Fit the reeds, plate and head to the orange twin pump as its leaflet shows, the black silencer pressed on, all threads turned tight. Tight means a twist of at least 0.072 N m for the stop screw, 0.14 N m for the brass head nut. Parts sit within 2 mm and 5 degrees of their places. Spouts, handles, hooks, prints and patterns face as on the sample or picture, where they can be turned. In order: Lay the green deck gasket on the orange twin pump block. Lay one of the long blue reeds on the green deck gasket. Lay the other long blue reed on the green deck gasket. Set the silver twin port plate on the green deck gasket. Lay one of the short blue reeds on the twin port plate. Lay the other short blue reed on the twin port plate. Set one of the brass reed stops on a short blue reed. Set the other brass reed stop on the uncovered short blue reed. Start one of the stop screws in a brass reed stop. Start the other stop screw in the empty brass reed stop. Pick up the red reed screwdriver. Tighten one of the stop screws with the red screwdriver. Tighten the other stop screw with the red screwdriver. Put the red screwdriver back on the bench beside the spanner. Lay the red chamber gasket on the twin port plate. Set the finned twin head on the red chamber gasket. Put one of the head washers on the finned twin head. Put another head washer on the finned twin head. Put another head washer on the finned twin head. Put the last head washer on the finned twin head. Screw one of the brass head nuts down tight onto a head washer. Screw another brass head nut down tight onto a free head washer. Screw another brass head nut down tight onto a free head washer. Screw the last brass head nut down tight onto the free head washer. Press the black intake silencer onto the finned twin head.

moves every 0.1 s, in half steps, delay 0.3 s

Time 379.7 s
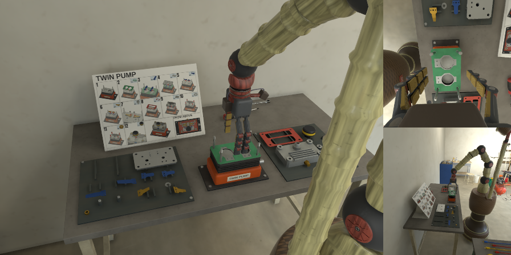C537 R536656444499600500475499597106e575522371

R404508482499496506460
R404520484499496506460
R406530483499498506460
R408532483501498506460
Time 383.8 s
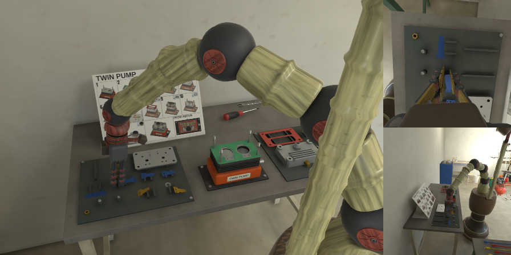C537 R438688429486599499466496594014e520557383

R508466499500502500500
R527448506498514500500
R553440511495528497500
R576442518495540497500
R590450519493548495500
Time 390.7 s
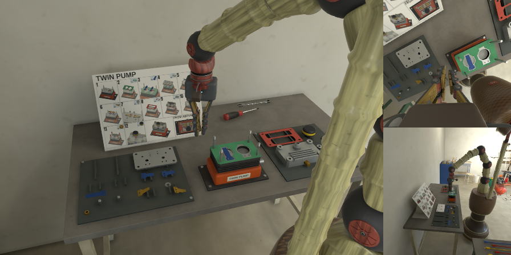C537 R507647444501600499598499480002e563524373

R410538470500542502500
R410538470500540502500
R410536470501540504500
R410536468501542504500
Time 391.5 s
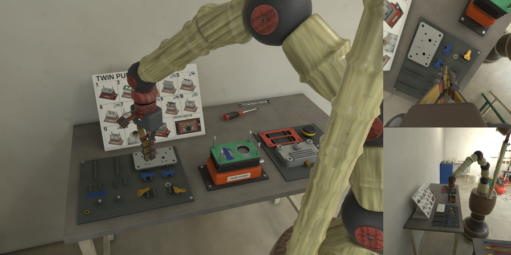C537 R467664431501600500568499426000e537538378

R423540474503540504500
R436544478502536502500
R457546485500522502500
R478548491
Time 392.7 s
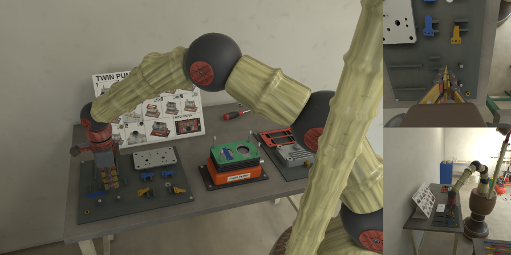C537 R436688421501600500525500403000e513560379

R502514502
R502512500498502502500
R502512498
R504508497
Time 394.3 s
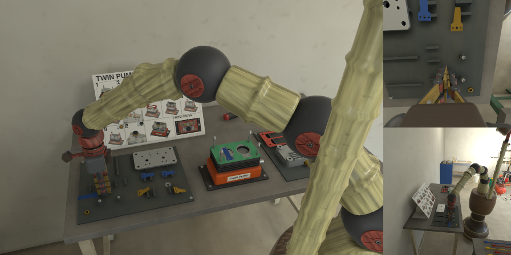C537 R429692420500600500525500403000e508566379

hold
hold
R495502495
R489502494
R485502492
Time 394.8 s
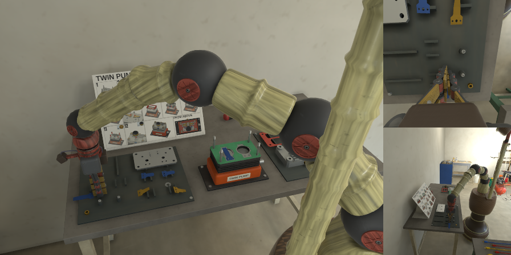C537 R426692419500600500525500403000e507568379

R487502494
hold
hold
R502500498
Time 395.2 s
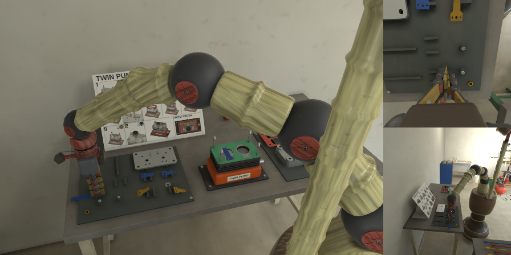C537 R424692418500600500525500403000e506569378

R504496499
R504488499
R504476497500498500500
R500460498500494500500
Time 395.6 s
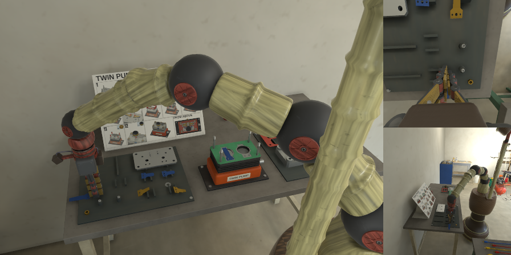C537 R423692418500600500525500403000e505570378

R495452497500486502525
R491464497500460502500
R491482495502434500500
R489496496502424498500
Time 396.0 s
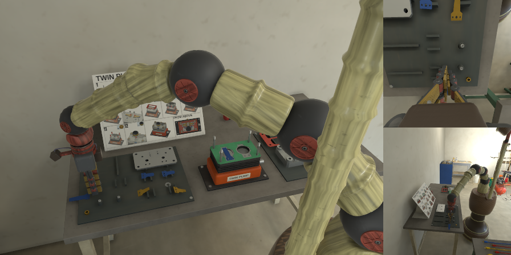C537 R422687418500600500528499404000e506568378

R485498494500422500500
R485500494500420500500
R485500494500420500500
R483498493500422500500
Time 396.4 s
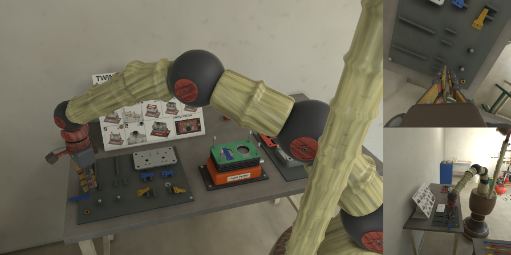C537 R420684417500600500563500423004e506567377

R485498492500422500500
R485500494500420500500
R485498494500420502500
R485500494500422502500
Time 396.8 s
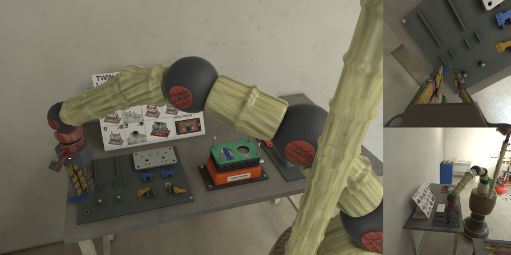C537 R416685416501600500598499479025e503570377

R483498495500422500500
R485500494500420500500
R485502494500420500500
R485498494502422500500
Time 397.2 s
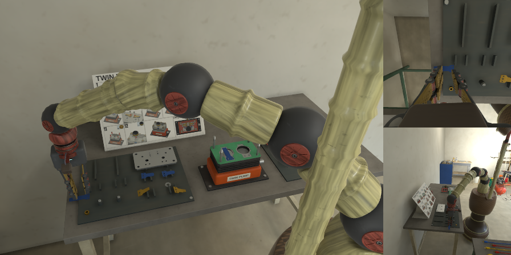C537 R412686415500600500593500537025e501573376

R485498494502422500500
R485498492500420502500
R485500494500420500500
R485500494500422500500
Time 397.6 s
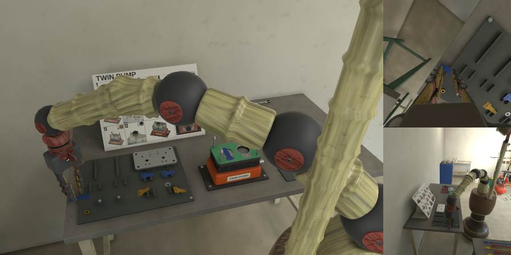C537 R408687415501600500556499583025e498578376

R485500494500424500500
R489502496500440500500
R493504497500460502500
R499504496500480502500
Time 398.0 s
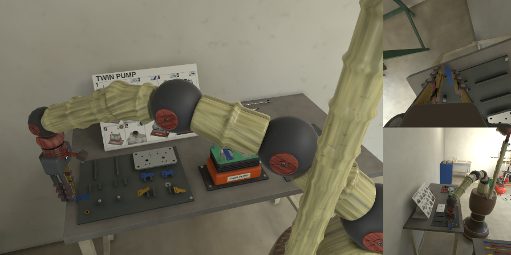C537 R404688414501600500500500600025e496582376

hold
hold
hold
R504496499
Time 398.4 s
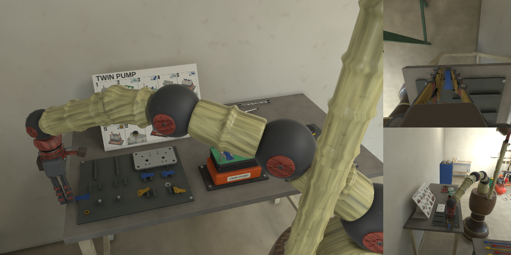C537 R402689413500600500474500597025e495584376

hold
hold
R506494499
hold
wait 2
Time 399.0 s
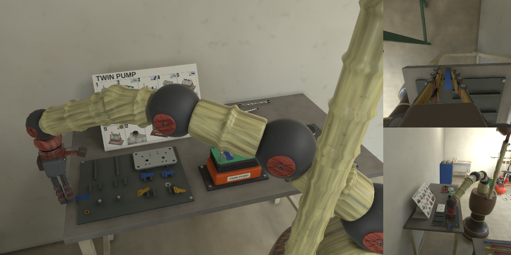C537 R402689413500600500475500597025e495584376

R502506500
R502512500
R504516499
R504512499
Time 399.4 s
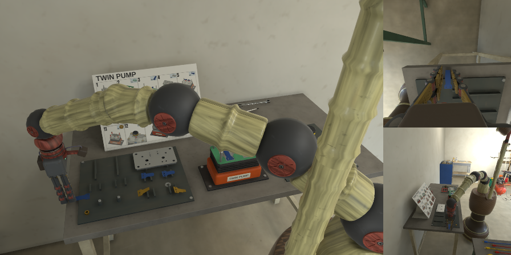C537 R402689413500600500475500597025e495584376

R504508497
hold
hold
R504494499500502500487
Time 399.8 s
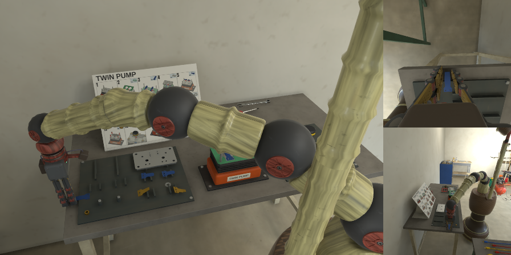C537 R402693414500600500475500597025e494586376

hold
hold
hold
hold
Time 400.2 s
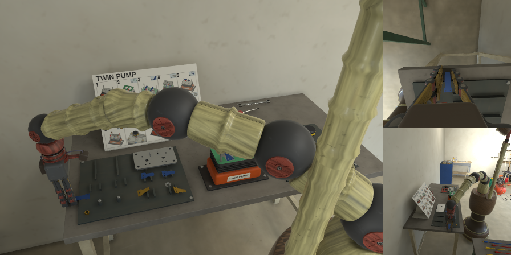C537 R402693414500600500475500597025e494586376

hold
hold
hold
hold
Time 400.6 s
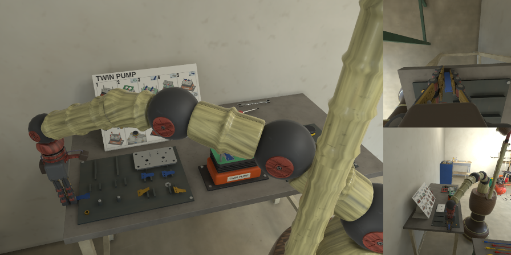C537 R402693414500600500475500597015e494586376

hold
R504486497
R504474497
R504452501
R512438508
R525444528500508500500
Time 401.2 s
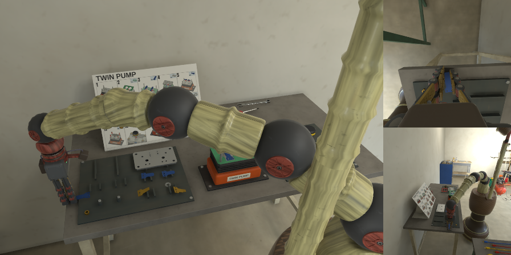C537 R402692414500600500475500597015e494586376

R540468546500516500500
R538500542500514500500
R525522528500508500500
R512528510
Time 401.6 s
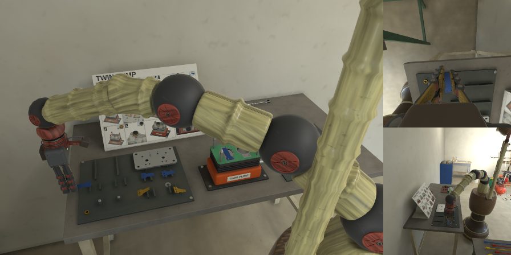C537 R404682417500600500478500597015e497579377

R506522501
R504508497
hold
hold
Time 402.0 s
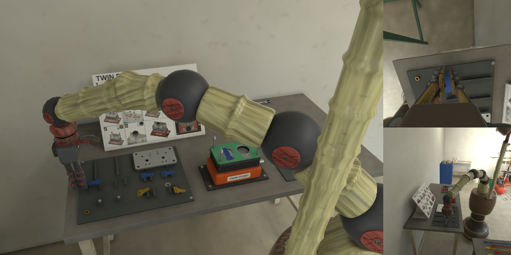C537 R410686424500600500485500599015e500579381

hold
R504504499
R502510500
R502512500
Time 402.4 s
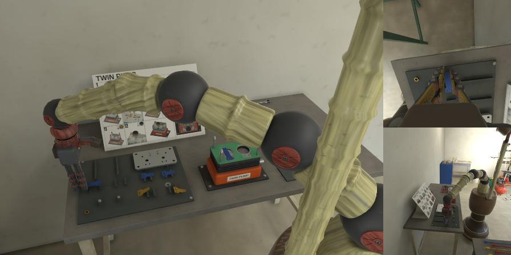C537 R410687424500600500485500599015e499580381

R502510498
R504504497
hold
hold
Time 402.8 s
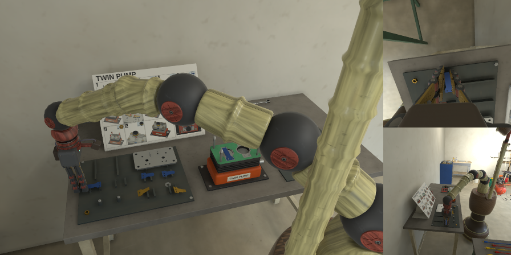C537 R410690424500600500484500599015e499581381

R504496497500500500511
hold
hold
R504494499
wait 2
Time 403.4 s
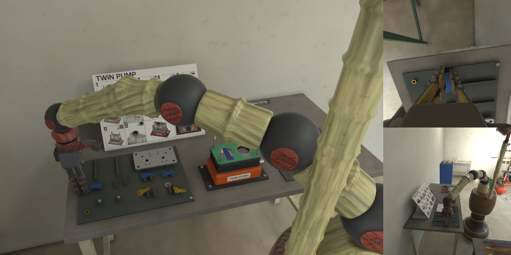C537 R410690424500600500484500599015e499582381

R502496498
hold
hold
hold
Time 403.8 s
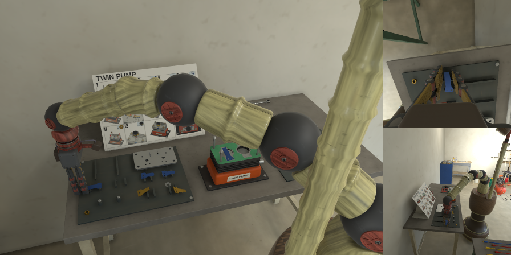C537 R410690424500600500484500599026e499581381

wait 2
R504484497
R506474499500498500540
R510470500500482500540
R512478500500464500540
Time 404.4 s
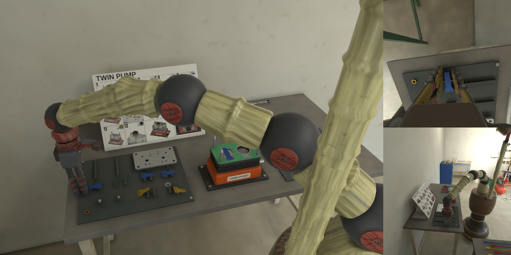C537 R410690424500600500484500599026e499582381

R512484500500448500540
R510488500500440500540
R510490500500436500540
R510490500502436500536
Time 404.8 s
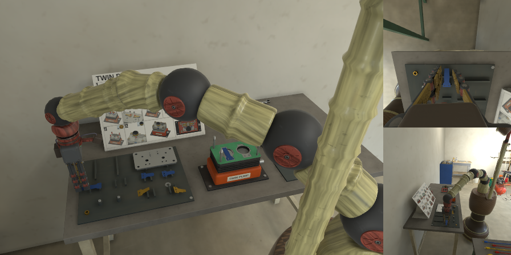C537 R411685424500600500467500594034e500578381

R512490500502436500500
R512492500500436500500
R512492502500436500500
R512494502500436500500
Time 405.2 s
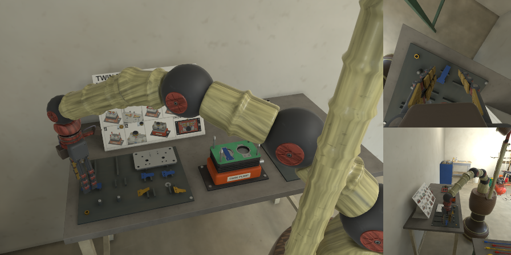C537 R413684425500600500431500572064e501576381

R512492500500436500500
R514494500500436500500
R512494500500436500500
R510498498500440500500
